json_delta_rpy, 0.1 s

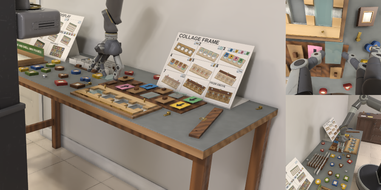R 598 14 65, 0 0 -100, 16 99 0, 51, tips 0 -38 176, 30 116 164, 0 37 178, -30 114 166. Base. Camera -802 -980 539, 82 47 -32, 51 -86 6

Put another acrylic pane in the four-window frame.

{"arm": {"position": {"x": -22.8, "y": -15.4, "z": 0.2}, "rotation": {"roll": 0.0, "pitch": -0.1, "yaw": -0.2}, "grip": 0.24}}
